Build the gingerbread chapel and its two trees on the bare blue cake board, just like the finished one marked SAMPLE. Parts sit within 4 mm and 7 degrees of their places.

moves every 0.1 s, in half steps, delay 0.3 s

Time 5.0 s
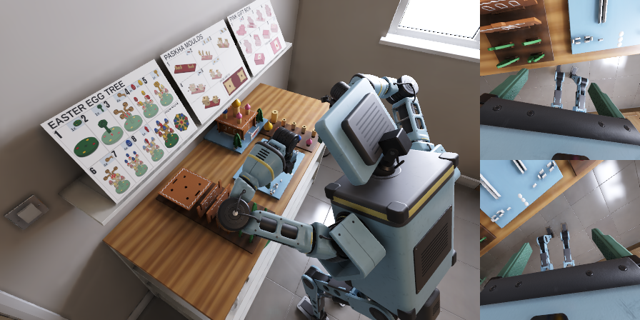C548 R597693461500600500579500561110e669651487 L537703408501600499579500562110e494668348

hold
B501502502
B502506509
B504513517
B505519526
B507525533
B508529539
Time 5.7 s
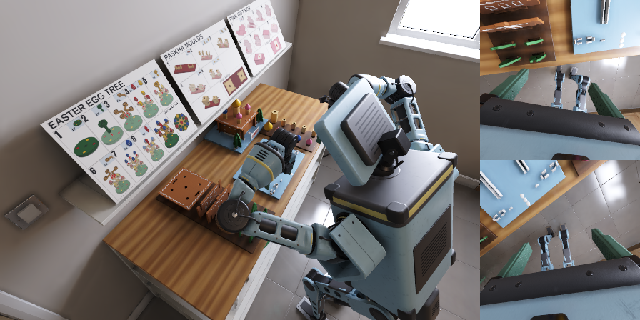C548 R594693460500600500578500563110e667651487 L535703406500600499578500563110e493668346

B509533543
B509535546
B509535547
B509534546
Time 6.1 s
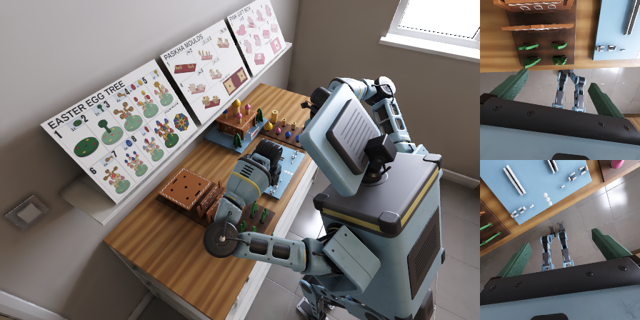C548 R573693451500600500571500570110e645651485 L520703391501600499571500571110e485668329

B509533544
B508530540
B507526535
B505521528
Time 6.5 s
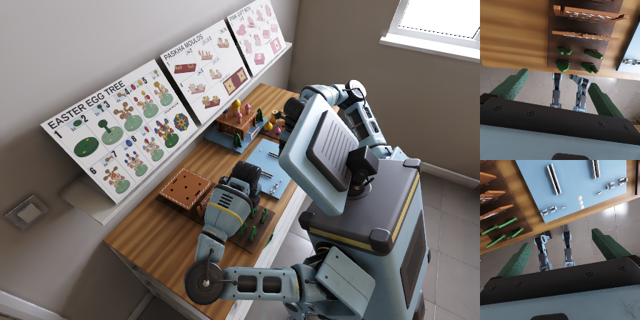C548 R546693434501600500561500580110e613651479 L503704368501600499560500580110e477668302

B504515520
B503508511
hold
hold
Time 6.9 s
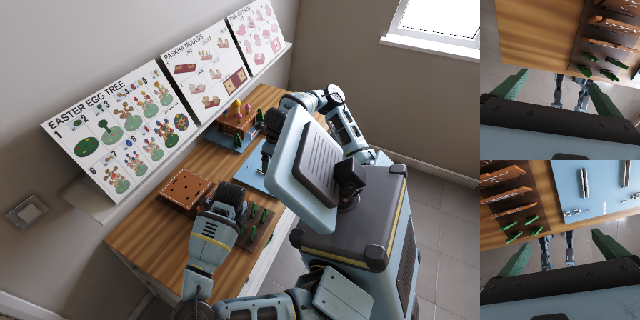C548 R529693421501600500552499585110e590651471 L492704350501600500552500585110e473668280

hold
hold
hold
hold
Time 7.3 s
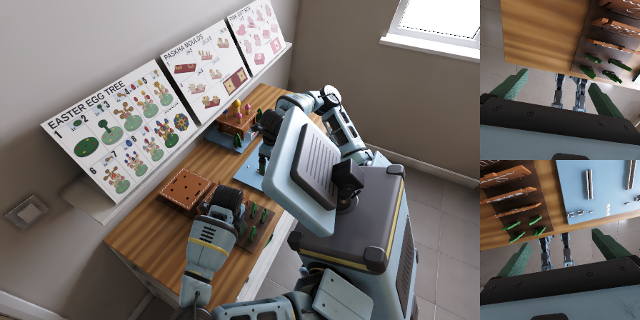C548 R528693420500600500551500586110e586651470 L491703349501600499551500586110e472668277

hold
hold
E494500
E474500
E443499
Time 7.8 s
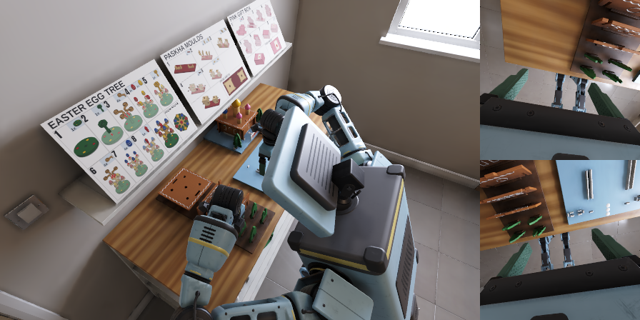C548 R528693419500600500551500586110e586651470 L491703348501600499551500586110e472668277

E414498
E401498
E410498
E438499
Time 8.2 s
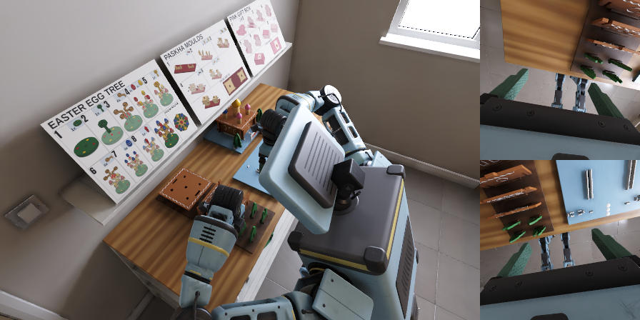C548 R528693419500600500551500586110e586651470 L491703348501600499551500586110e472668277

hold
hold
hold
hold
